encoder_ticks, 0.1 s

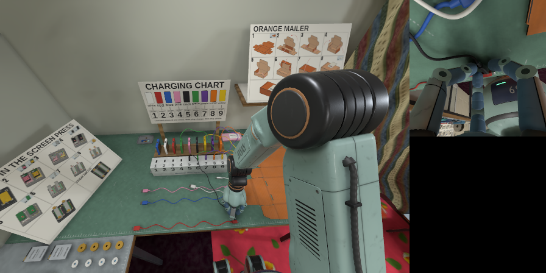R joints -7 25 130 9 35 138, 248 61 17, -35 6 -94, -71 -66 22, 15, tips 0 -10 146, 22 14 146, -9 5 147. Torso joints 244. Base. Camera 55 200 695, 70 -8 -71, -12 -99 0
1970,2333,3531,2146,2451,3618,15,0,-10,146,22,14,146,-9,5,147,244,0,0,2048

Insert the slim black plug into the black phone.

1960,2282,3613,2157,2319,3605,15,0,-10,146,23,13,147,-9,6,147,244,0,0,2048
